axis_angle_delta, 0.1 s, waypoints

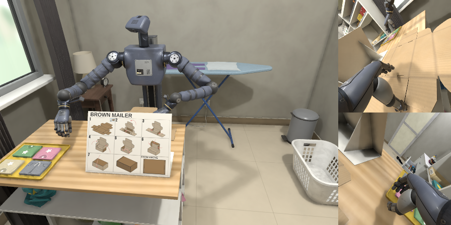R 644 -340 82, 10 5 -99, 97 23 11, 36, tips 15 21 124, 21 72 126, 4 73 125, -12 73 122, -27 76 109. L 442 127 25, 14 -19 -97, -57 79 -23, 96, tips 15 11 123, 21 -106 124, 4 -106 125, -13 -107 122, -28 -104 102. Base. Camera 1597 385 745, -87 -13 -47, -12 99 -3

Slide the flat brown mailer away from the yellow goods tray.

right position: 0.8 -4.8 0.6; rotation: -0.14 0.44 -0.89 3.1; gripper: 2.7; thumb: 0.0 0.2 0.0; index: 0.0 -0.6 0.0; middle: 0.0 -0.5 0.0; ring: 0.0 -0.5 0.0; little: 0.0 -0.4 0.0
left position: 0.0 -0.2 -0.2; rotation: -0.77 -0.35 -0.53 0.5; thumb: 0.0 -0.3 0.0
base: 0.0 0.0 0.0
